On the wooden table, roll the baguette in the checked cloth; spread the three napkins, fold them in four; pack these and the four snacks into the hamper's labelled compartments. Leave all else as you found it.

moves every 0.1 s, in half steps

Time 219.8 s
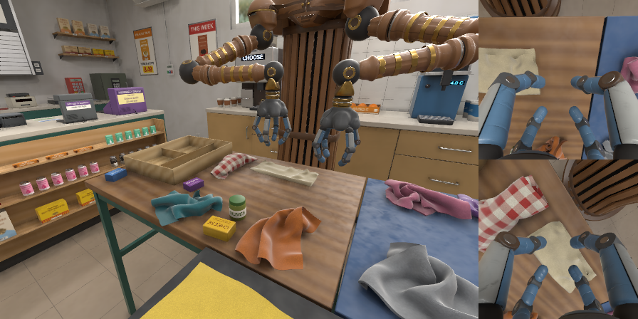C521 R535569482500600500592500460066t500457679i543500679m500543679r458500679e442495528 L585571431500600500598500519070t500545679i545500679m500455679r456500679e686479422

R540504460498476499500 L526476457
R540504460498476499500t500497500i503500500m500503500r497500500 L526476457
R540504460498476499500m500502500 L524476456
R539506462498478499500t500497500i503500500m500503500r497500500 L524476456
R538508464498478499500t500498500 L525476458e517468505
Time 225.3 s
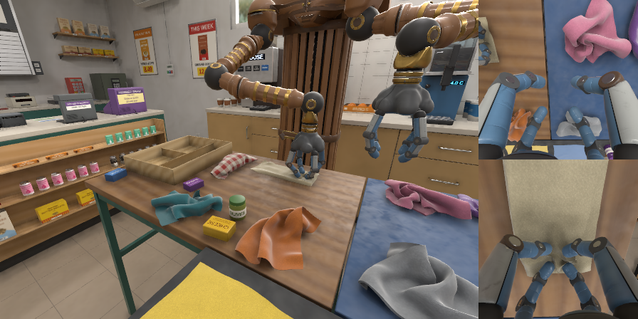C521 R565596450500600500599500516034t500471675i524500673m500524673r476500672e475501497 L605553394500600500598500519070t500545679i545500679m500455679r456500679e701460428

Rt500498502i505500503m500505503r495500503
R497498503t500497502i505500503m500505503r494500503
Rt500502500i498500500m500498500r502500500
R497500503t500508497i490500496m500490496r510500496
Rt500509497i487500495m500487495r513500495
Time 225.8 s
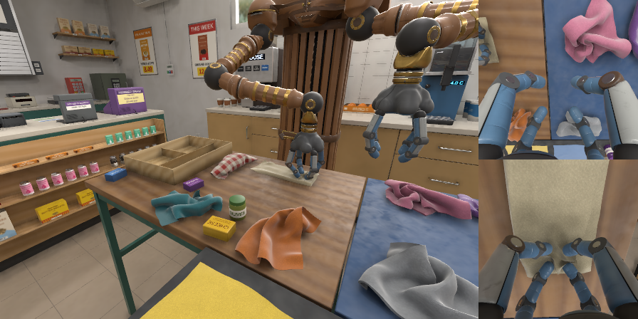C521 R564596450500600500599500516029t500474675i522500673m500523673r478500673e475501497 L605553394500600500598500519070t500545679i545500679m500455679r456500679e701460428

Rt500508497i488500495m500488495r512500495
R499498504t500506498i492500497m500492497r508500497
Rt500505499i494500498m500494498r506500498
Rr504500499
Rt500503500i496501499m500496499r504500499
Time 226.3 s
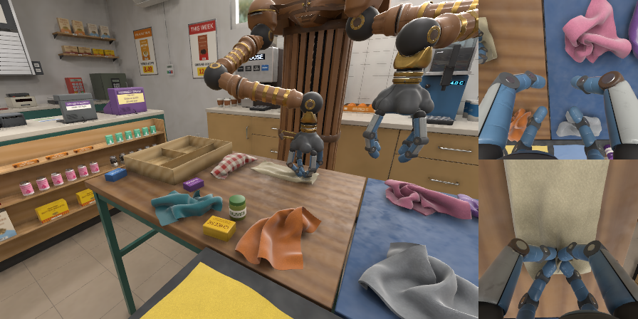C521 R564596450500600500599500516011t500483673i514499671m500514671r486499671e475501498 L605553394500600500598500519070t500545679i545500679m500455679r456500679e701460428

Rt500503499i495501498m500495498r505501498
R497500503t500503499i494501497m500494497r506501498
Rt500503499i493501497m500493497
Rr507501497
R499498504t500503499
Ri493502497m500492497
R499500504t500504499i492502496m500492496r508501496
hold
R499500504i492502496m500491496r509501496
Rt500504498i491502496
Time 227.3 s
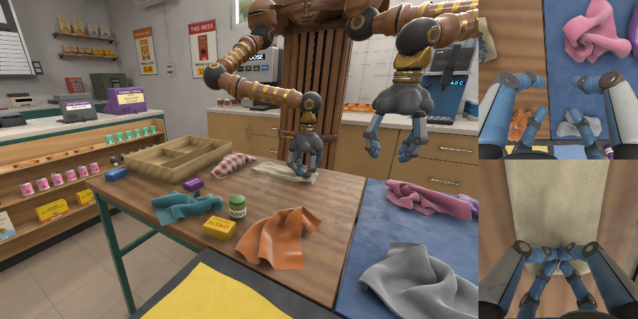C521 R564596450500600500599500516009t500485674i513498672m500514673r486499672e474501498 L605553394500600500598500519070t500545679i545500679m500455679r456500679e701460428

R497500503m500491495r510501495
Rt500505498m500490495
Ri491502495
Rt500505498r511501495
Rt500506497i490502494m500489494
Rr512501494
Ri489502494
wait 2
Rm500488494
Rt500506497
R501500503t500505498i491502495m500490495r510501495
Rt500499500i500502499m500499499r502501499
R501502503t500492503i509502504m500508503r492501504
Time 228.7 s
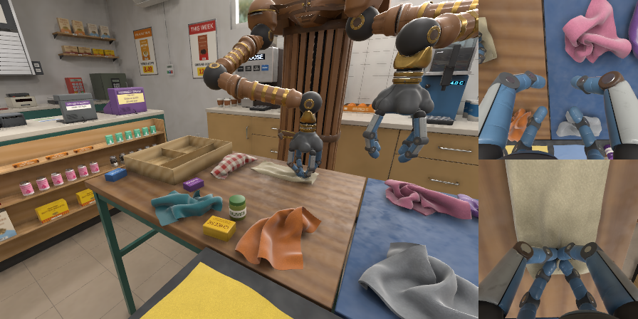C521 R563596450500600500599500516009t500485675i513498674m500514674r486499674e474501498 L605553394500600500598500519070t500545679i545500679m500455679r456500679e701460428

Rt500490504i512502505m500511505r489501505
Rt500490504i513502505m500512505r488501505
Rt500491504m500507503r490501504
Rt500488503i511501503m500510502r488500503
R501502503t500488502i510501502m500509501r489500502
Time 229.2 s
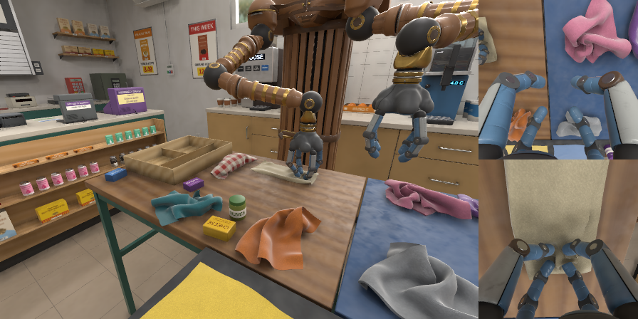C521 R564596450500600500599500516029t500475678i525500678m500524678r475500678e474501498 L605553394500600500598500519070t500545679i545500679m500455679r456500679e701460428

Rt500489502i509500502m500509501r489500502
Rt500493502i507500502
Rt500491502i510500502m500508501r490501502
Rm500504501
R499504502t500488501i513501501m500504500r487501501
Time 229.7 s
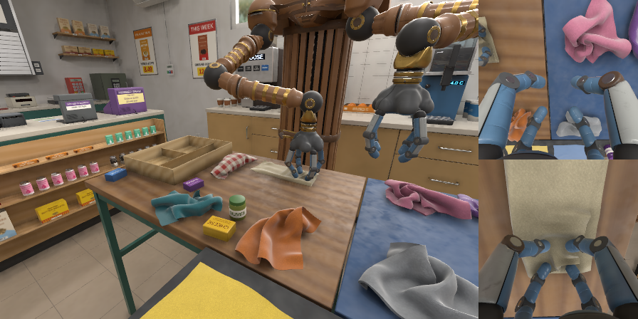C521 R564595450500600500599500516049t500465679i533499679m500534679r466500679e474501498 L605553394500600500598500519070t500545679i545500679m500455679r456500679e701460428

R501504503t500490501i512502501
hold
Rt500497500i503501500m500499499r497500500
Rt500508498i489500497m500489496r511500497
Rt500515495i479500493m500480492r520501493
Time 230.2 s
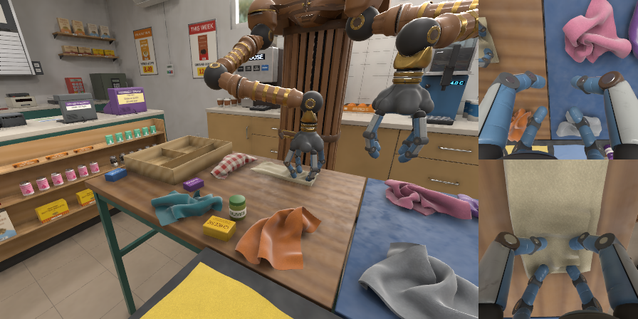C521 R564596450500600500599500516053t500460678i538500678m500533678r462500678e475501498 L605553394500600500598500519070t500545679i545500679m500455679r456500679e701460428

Rt500517494i477500491m500479491r523500491
Rr516500493
Rt500504499i495500498m500495498r506500498
R501496503t500494503i508500504m500510504r492500504
Rt500486505i519500508m500522508r481500508
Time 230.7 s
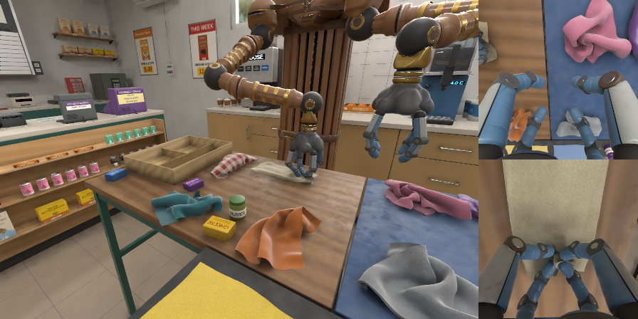C521 R564596450500600500599500516021t500475674i519500671m500516671r482500671e475501498 L605553394500600500598500519070t500545679i545500679m500455679r456500679e701460428

Rt500485505i521500508m500524508r479500508
hold
R499500502r492500502
Ri505500502r494500502
Ri505500501
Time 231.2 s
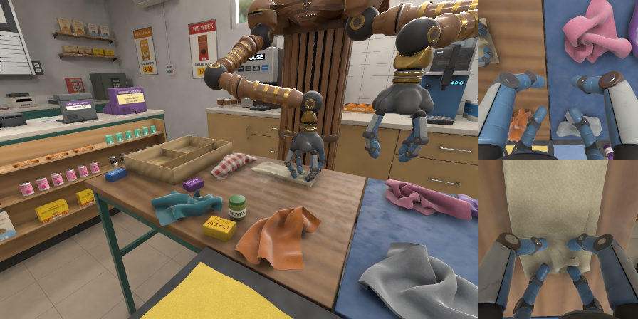C521 R564596450500600500599500516058t500461679i537500678m500539678r463500678e475501498 L605553394500600500598500519070t500545679i545500679m500455679r456500679e701460428

Rt500495500i509500501m500506501r490500501
R501502503t500494500i510500501m500507501r489501501
Rt500494500i510500501m500507500r489501501
Rm500506500
R501502503t500497500i510500501m500508500r491500501
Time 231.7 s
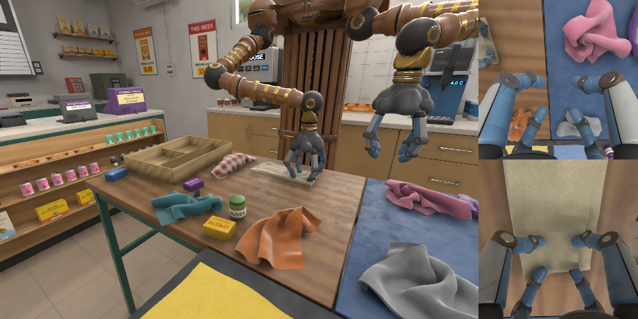C521 R565596450500600500599500516071t500455678i545500678m500545678r454500678e475501498 L605553394500600500598500519070t500545679i545500679m500455679r456500679e701460428

Rm500504500r491500501
Rm500501500
hold
Rt500504499i495500499m500494499r505500499
Rt500510497i485500496m500486496r516500496
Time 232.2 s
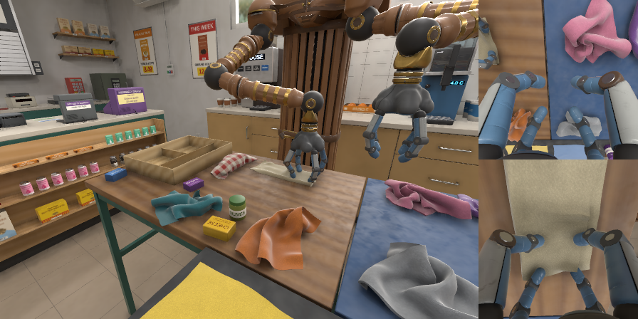C521 R565596450500600500599500516074t500453678i550500678m500548678r450500678e475501497 L605553394500600500598500519070t500545679i545500679m500455679r456500679e701460428

Rt500515495i477500493m500479493r524500493
Rt500512496r519500494
R499496502t500491503i509500504m500511504r490500504
R501494503
R502492501t500490504i513500505m500514505r486500505
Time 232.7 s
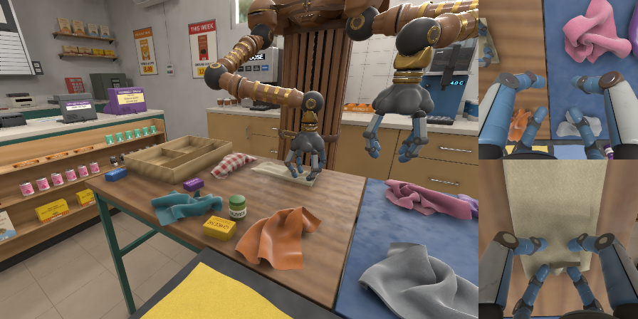C521 R565595450500600500599500516064t500457678i541500677m500541677r459500678e475501497 L605553394500600500598500519070t500545679i545500679m500455679r456500679e701460428

R504486501r496500501
R504480500t500502500i499500500m500498500r502500500
R504480500t500503499i495500499m500495499r505500499
R504480500t500501500i500500501m500500501r500500501e504486491
R504478500i499500500m500499500r501500500
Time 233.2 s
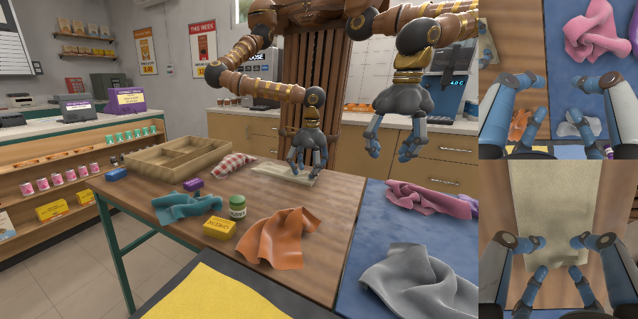C521 R566591449500600500599500516066t500457678i542500678m500542678r458500678e475499496 L605553394500600500598500519070t500545679i545500679m500455679r456500679e701460428

R504480500t500505499i494500498m500494498r506500498
R503488499t500503500i498500500m500498500r502500500
R502492501t500503499i495500499m500495499r505500499
Rt500499501i502500501m500502501r498500501
Rm500501501r499500501
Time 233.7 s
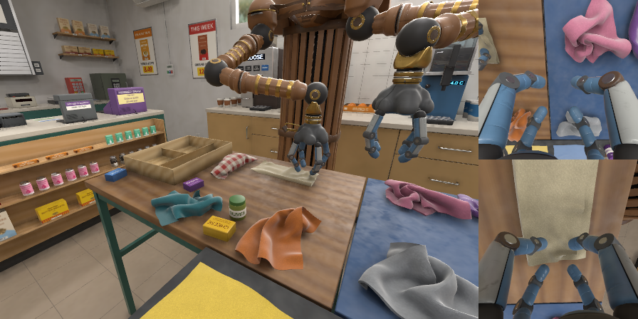C521 R567588449500600500599500516061t500459679i540500678m500540678r460500678e476497495 L605553394500600500598500519070t500545679i545500679m500455679r456500679e701460428

hold
hold
R501502503m500501500r499500500
R503508503t500498500i502500501m500502500r498500500
R505514504
R507518503500498500500t500498500i503500500m500502500r497500500
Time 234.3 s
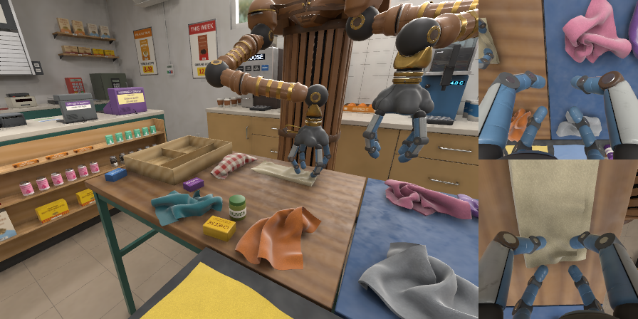C521 R568591449500600500599500517066t500457679i542500679m500542679r458500679e477498495 L605553394500600500598500519070t500545679i545500679m500455679r456500679e701460428

R507520503t500498500i503500500m500503500r497500500
R505518504498498499500
R501516503
R499512502
R499508502500500500500
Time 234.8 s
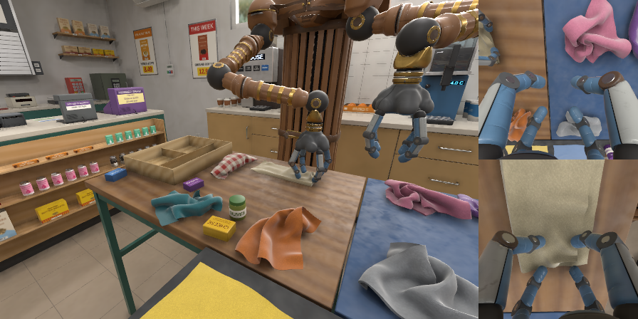C521 R569595449500600500598500518070t500455679i544500679m500545679r455500679e478501495 L605553394500600500598500519070t500545679i545500679m500455679r456500679e701460428

R499506504
hold
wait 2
R499504504t500503499i496500499m500496499r504500499
R496504505t500509497i487500496m500487496r512500496
R495504507t500514495i480500493m500479493r520500493
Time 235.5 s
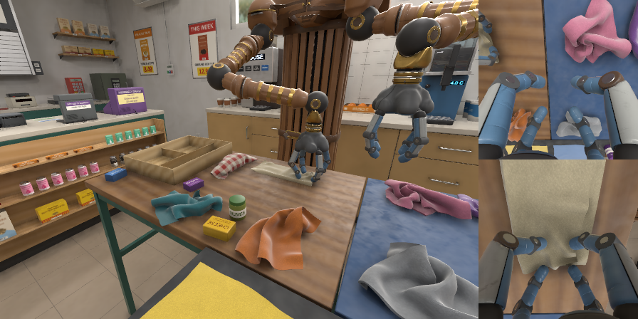C521 R568596449500600500598500518057t500461677i537500677m500537677r462500676e478501496 L605553394500600500598500519070t500545679i545500679m500455679r456500679e701460428

R495504507t500514495i480500492m500480492r520500492
Rt500510497i486500495m500486495r514500495
R496498505t500507498i491500497m500492497r508500497
R496498505t500505499m500495499r505500499
R496498505t500504500i496500500m500496500r504500500
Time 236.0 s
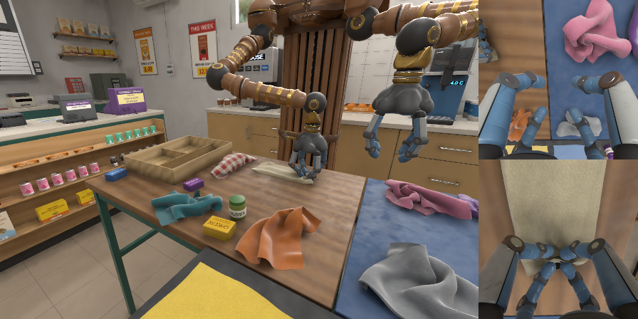C521 R567596450500600500598500518023t500476672i518500670m500519670r481500670e477502496 L605553394500600500598500519070t500545679i545500679m500455679r456500679e701460428

R496500505t500504500i497500500m500496500r504500500
R496500505t500504500i496500500m500496500r504500500
R496500505t500504500i495500499m500495499r504500500
R496498505t500504499m500495498r504500499
R496498505t500504499i495500499m500495498r505500499
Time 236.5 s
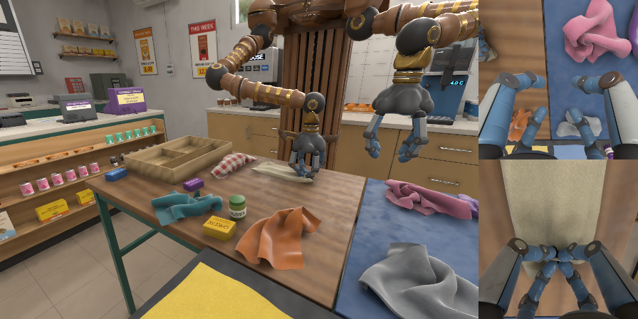C521 R566596450500600500598500518014t500481673i513500670m500514670r486500670e476502497 L605553394500600500598500519070t500545679i545500679m500455679r456500679e701460428

R496500505t500504499i496500499m500495499r505500499
R496500505i496500499
R496500505t500505499i495500498m501494498r505500498e499494497
R495500507i494500498m501493497r506499497
R496500505t500506498
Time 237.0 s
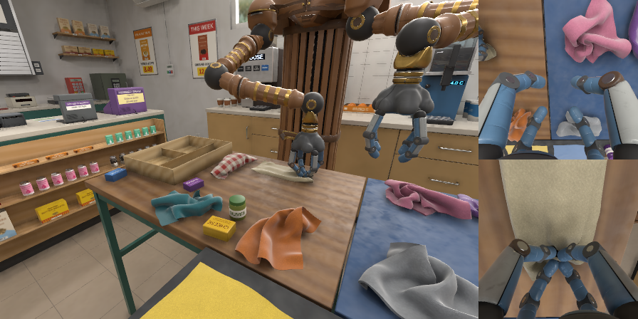C521 R566597451500600500598500518013t500481674i512499671m499514672r487501671e475501497 L605553394500600500598500519070t500545679i545500679m500455679r456500679e701460428

R494500504t500507497i493501497m501492496r506499497
R494502504r507499497
R493502506
Rt500507497m502491496
R496502505i492500496r508499496
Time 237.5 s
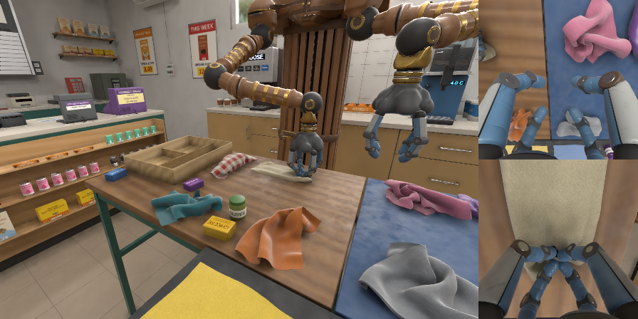C521 R565596452500600500598500518012t500482675i512500672m498514673r487501672e474501498 L605553394500600500598500519070t500545679i545500679m500455679r456500679e701460428

R495504507t500508496
Rm501490495
hold
R499504504
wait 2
R499500504
R499496504
R497490503498500499500m502490495r508499496
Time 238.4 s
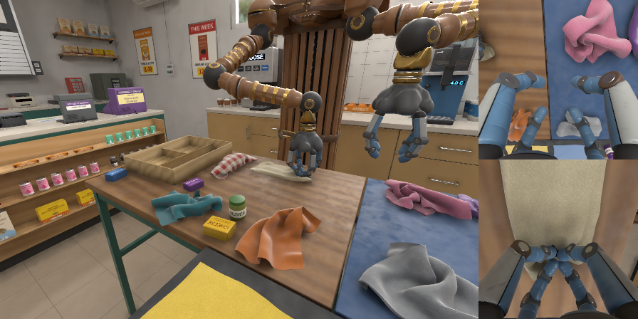C521 R564596452500600500598500518012t500482676i512499672m498514673r488501672e474501498 L605553394500600500598500519070t500545679i545500679m500455679r456500679e701460428

R497480503r508499496
R496474505499500497500t500509495i491501495
R498472506m501490494
R496472505499500497500
R496474505497500497500m502489494
